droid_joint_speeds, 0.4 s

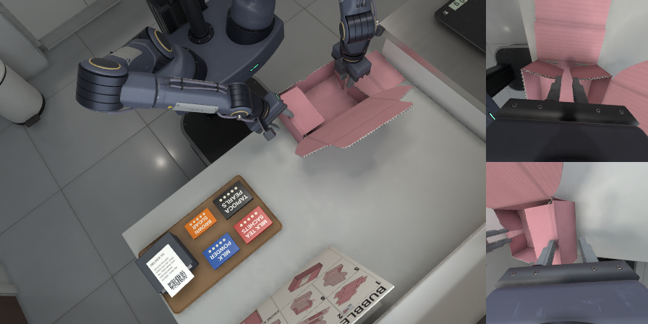R joints 14 40 39 119 -48 24 -116, 410 -13 75, 15 47 -87, -9 -87 -49, 47. L joints 12 29 17 108 -37 51 -68, 436 213 80, 1 0 -100, 99 -11 1, 22. Torso joints 479. Base. Camera 822 -305 1051, -37 12 -92, 61 78 -14

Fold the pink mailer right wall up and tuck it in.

[-0.01, -0.14, 0.04, 0.03, 0.04, 0.04, 0.02, 0.57, -0.02, -0.01, 0.00, -0.01, -0.01, 0.01, 0.01, 0.80, -0.002, 0.000, 0.000, 0.002]
